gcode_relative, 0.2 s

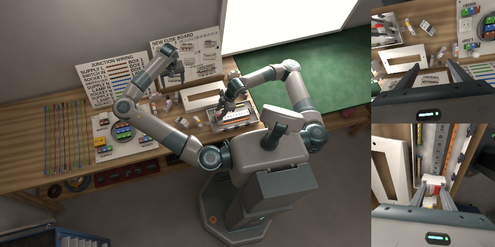R 415 89 86, -1 26 -97, -100 -7 -1, 44. L 564 326 238, 0 0 -100, -6 100 0, 92. Base. Camera -301 381 1408, 46 -6 -88, -18 -98 -3

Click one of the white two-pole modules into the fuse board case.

T1 G91 G1 X0.2 Y0.2 Z-6.1 A0.0 B0.0 C0.0 S34.2
